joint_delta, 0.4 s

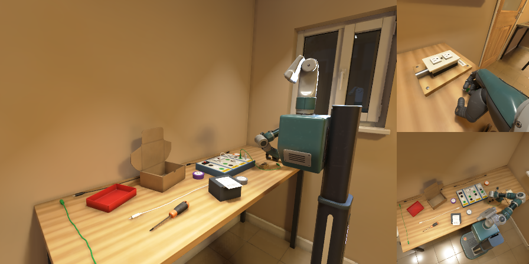R joints 104 73 -133 119 62 -108 -153, 355 -453 35, 29 -46 -84, -84 -53 0, 12, tips 17 28 107, 17 66 108, 7 43 74, -10 40 66, -22 39 59. Torso joints 671. Base. Camera -202 918 453, 68 -71 -16, -72 -70 2

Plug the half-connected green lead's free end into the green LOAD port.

R488627509682342444418501t500500500i500500500m500500500r500500500l500500500 T495 B500500500
